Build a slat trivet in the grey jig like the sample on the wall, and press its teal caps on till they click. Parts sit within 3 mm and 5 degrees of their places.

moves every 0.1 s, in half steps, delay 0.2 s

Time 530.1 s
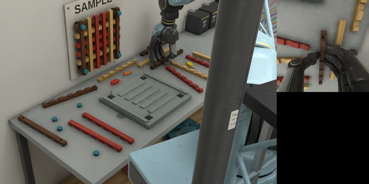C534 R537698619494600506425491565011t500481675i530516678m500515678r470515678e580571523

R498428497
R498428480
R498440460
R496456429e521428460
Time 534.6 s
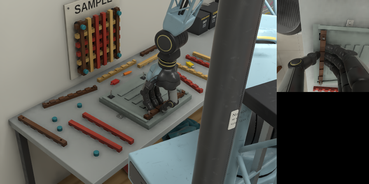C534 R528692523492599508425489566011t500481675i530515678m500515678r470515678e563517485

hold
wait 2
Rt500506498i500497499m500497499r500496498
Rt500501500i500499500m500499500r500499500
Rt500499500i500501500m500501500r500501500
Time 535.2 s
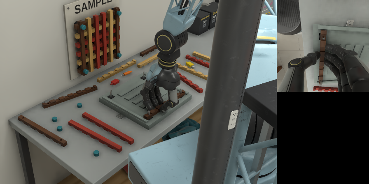C534 R528692523493599508426489566011t500481675i530515678m500515678r470515678e563517485

hold
Rt500500499i500501500m500501500r500501500
Rt500499500i500502500m500502500r500502500
Rt500499500
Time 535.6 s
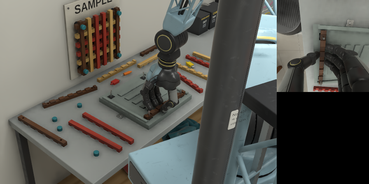C534 R528692523493599508426489566014t500479676i530516678m500516678r470516678e563516485

Rm500502500
Rm500501500
R500496500
hold
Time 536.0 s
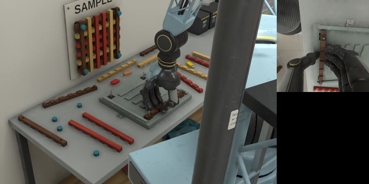C534 R528692523493599508426489566017t500478676i530518678m500518678r470518678e563517485

R500496500
Ri500501500
Rm500502500r500502500
Rt500501500i500501500
R502498499t500499500i500502500m500502500r500502500
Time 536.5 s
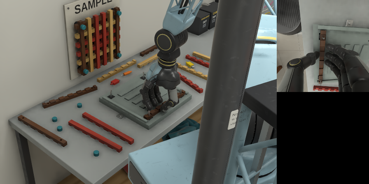C534 R528692523493599508426489566018t500478676i530519678m500519678r470519678e563516484

R502486499
R503474501t500499500m500501500r500501500
R505462504500502500500
R511460515500510500500
R520470530500520500500
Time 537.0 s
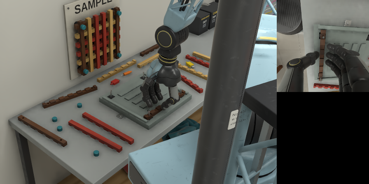C534 R529688523493599508426489566020t500477676i530520678m500520678r470520678e565514482

R530486547497530499500
R541494566497540499500
R551494579497548499500
R558496589499556498500
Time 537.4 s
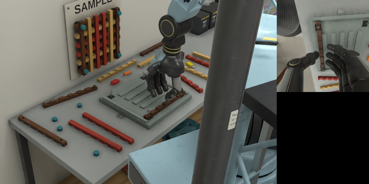C534 R534683530494600508438490578020t500477676i530520678m500520678r470520678e570512479

R562498596499560498500
R564500599497562499500
R564502599497562499500e513532539
R565504601499562498500
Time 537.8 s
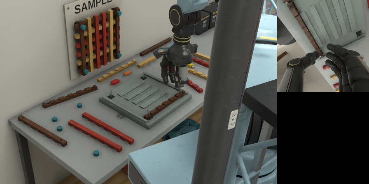C534 R546682549498600508474492596020t500477676i530521678m500520678r470520678e572516484

R564508599499562498500
R564514599498562501500
R562518596498560501500
R560522588500554500500
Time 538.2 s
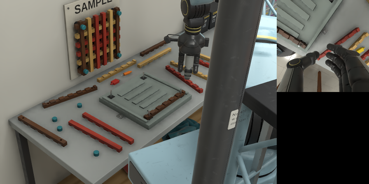C534 R560683570502600505519495598020t500477676i530521678m500520678r470520678e575524493

R550524578500548500500
R538524561500540500500
R530522547502530499500
R520516530502518499500
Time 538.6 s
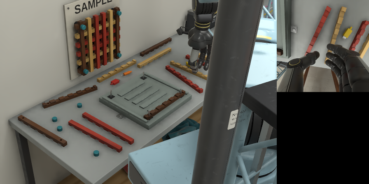C534 R571687586502600503552496585020t500477676i530521678m500520678r470520678e576535503

R512510516502510499500
hold
hold
hold
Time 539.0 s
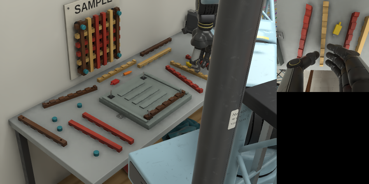C534 R576691593503600502565496576020t500477676i530521678m500520678r470520678e575541508

hold
R500506500501500502500
R500514500
R499524498
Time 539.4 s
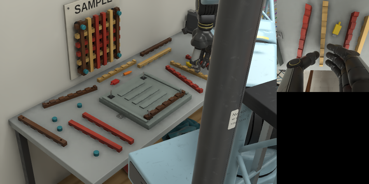C534 R576691593503600503565496576020t500477676i530521678m500520678r470520678e575541508

R497532499500502500500
R497528499e507518512
R500518500e508512507
R503508501e506506503
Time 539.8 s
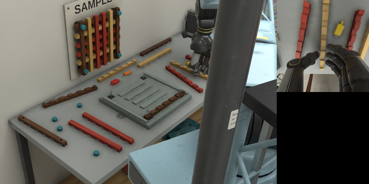C534 R575695593503600503565496575020t500477676i530521678m500520678r470520678e575544510

Re501502502
hold
hold
Rt500501500i500498500m500498500r500497500
Rt500505500i500495500m500494500r500494500
